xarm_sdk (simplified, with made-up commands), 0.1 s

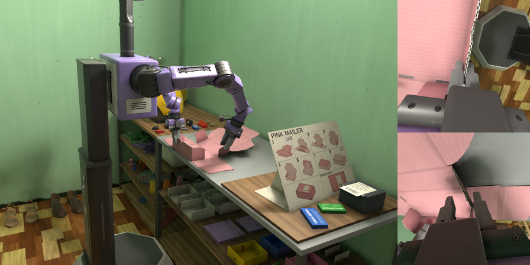R 518 -112 73, -29 25 -92, -6 -97 -24, 34. L 334 81 53, 0 -24 -97, -100 -1 0, 7. Base. Camera -386 -1506 649, 45 84 -30, 89 -46 4
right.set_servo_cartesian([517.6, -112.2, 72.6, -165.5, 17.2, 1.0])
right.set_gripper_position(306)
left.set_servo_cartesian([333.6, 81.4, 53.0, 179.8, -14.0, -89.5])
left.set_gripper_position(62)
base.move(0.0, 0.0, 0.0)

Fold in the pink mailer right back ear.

right.set_servo_cartesian([512.8, -85.8, 73.0, -177.4, 26.7, 0.5])
right.set_gripper_position(252)
left.set_servo_cartesian([333.6, 82.2, 51.9, 179.7, -14.0, -89.8])
left.set_gripper_position(0)
